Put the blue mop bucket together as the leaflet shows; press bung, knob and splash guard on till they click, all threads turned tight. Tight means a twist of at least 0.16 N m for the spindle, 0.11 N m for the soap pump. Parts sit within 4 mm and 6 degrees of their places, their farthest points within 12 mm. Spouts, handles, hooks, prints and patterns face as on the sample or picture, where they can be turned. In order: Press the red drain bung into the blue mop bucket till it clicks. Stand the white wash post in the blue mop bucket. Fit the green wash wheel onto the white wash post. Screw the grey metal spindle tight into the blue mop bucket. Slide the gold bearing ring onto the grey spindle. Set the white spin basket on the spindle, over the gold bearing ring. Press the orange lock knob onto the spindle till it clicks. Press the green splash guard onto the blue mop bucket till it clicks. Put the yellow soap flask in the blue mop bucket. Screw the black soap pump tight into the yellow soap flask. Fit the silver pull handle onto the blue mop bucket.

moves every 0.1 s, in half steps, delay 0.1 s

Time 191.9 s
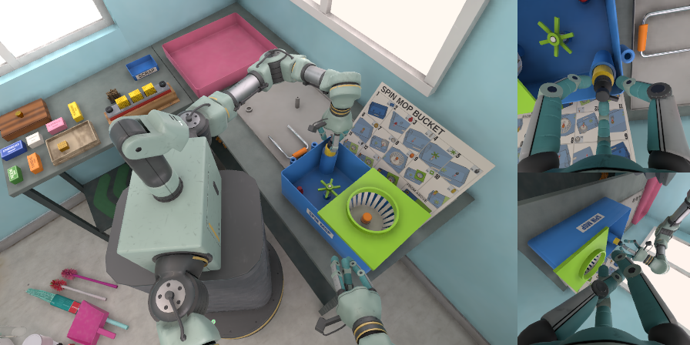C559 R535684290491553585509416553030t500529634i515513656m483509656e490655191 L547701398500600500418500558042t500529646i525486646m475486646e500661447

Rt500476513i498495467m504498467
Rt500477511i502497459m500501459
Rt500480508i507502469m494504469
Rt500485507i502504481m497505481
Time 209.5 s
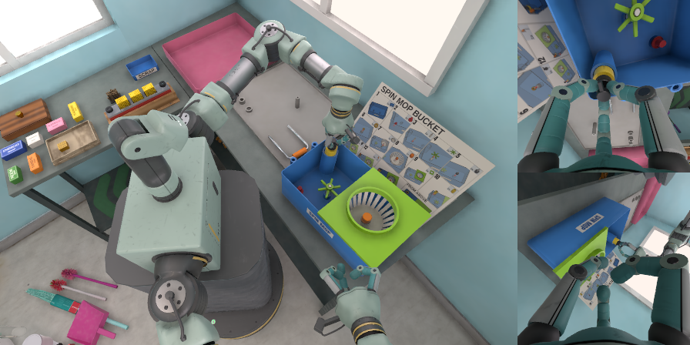C559 R535684290492552585509416553009t500500647i516509608m483509608e489656191 L547702397500600501440501420015t500514646i514492647m485492647e498638447

R500500503
hold
R500500503
hold
hold
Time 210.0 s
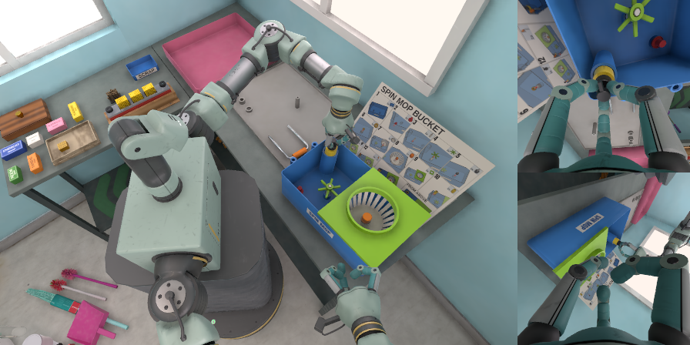C559 R535684290492552585509416553009t500500647i516509608m483509608e490656191 L547702397500600501439501420015t500514646i514492647m485492647e498638447

Lt500494497i491505495m511506494
L497504500t500503500i499500498m502501498
L497502500t500514501i509495500m491495500
Lt500517501i513493500m488493500
L497498500t500515501i512493501m486492501
L497494500t500506500m493495500
Lm498498500
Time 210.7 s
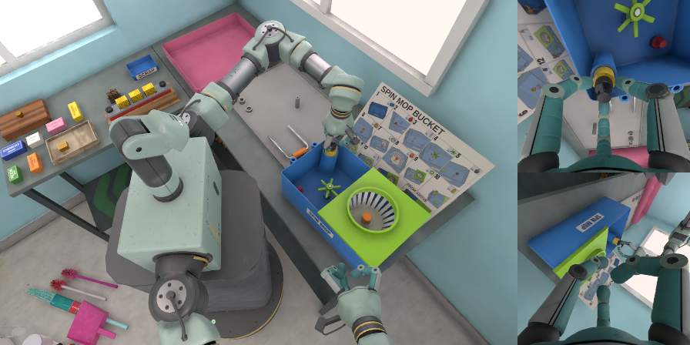C559 R535684290491552585509416553009t500500647i516509608m483509608e490656191 L547702397500600501439501420044t500531647i526485646m474485647e498638447

hold
hold
hold
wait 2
L498498503
